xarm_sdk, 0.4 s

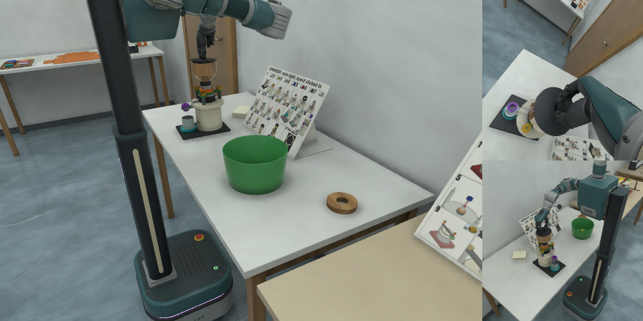R 282 251 1081, -6 -2 -100, 17 99 -3, 16, tips 15 31 124, 24 60 126, 6 62 125, -10 42 56, -22 41 51. Base. Camera -184 -1089 1333, 37 80 -48, 90 -44 -4
arm.set_servo_cartesian([281.9, 250.8, 1081.4, -178.4, -3.2, 170.1])
arm.set_gripper_position(140)
arm.move_thumb(14.5, 30.6, 124.1)
arm.move_index(23.7, 60.3, 125.6)
arm.move_middle(6.2, 62.3, 124.9)
arm.move_ring(-9.7, 42.1, 56.3)
arm.move_little(-21.9, 41.4, 50.8)
base.move(0.0, 0.0, 0.0)

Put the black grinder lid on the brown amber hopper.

arm.set_servo_cartesian([281.9, 250.7, 1076.2, -178.5, -3.2, 170.1])
arm.set_gripper_position(125)
arm.move_thumb(14.5, 30.3, 124.2)
arm.move_index(23.6, 60.7, 126.0)
arm.move_middle(6.2, 62.0, 124.6)
arm.move_ring(-9.9, 41.5, 56.7)
arm.move_little(-21.3, 40.6, 51.3)
base.move(-0.1, 0.1, 0.0)
